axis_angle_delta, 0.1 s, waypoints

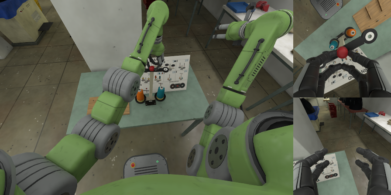R 623 -470 530, 83 -18 -53, -21 -98 0, 71, tips 19 -43 146, 18 44 146, -18 44 147, -18 -44 147. L 596 -112 386, 1 0 -100, 59 80 1, 23, tips 19 19 146, 18 -20 146, -18 -6 142, -18 5 141. Base. Camera 104 -11 836, 53 -6 -85, -12 -99 0

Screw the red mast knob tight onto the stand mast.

right position: -0.1 0.1 0.0; rotation: 0.25 0.80 0.55 0.5; gripper: 7.1; thumb: 0.0 0.0 0.0; index: 0.0 0.0 0.0; middle: 0.0 0.0 0.0; ring: 0.0 0.0 0.0
left position: -1.1 -0.7 0.2; rotation: 0.00 0.00 -1.00 42.2; gripper: 0.8; thumb: 0.0 -1.9 -0.8; index: 0.0 2.8 -1.2; middle: 0.0 1.2 -0.6; ring: 0.0 -1.1 -0.6
base: 0.0 0.0 0.0
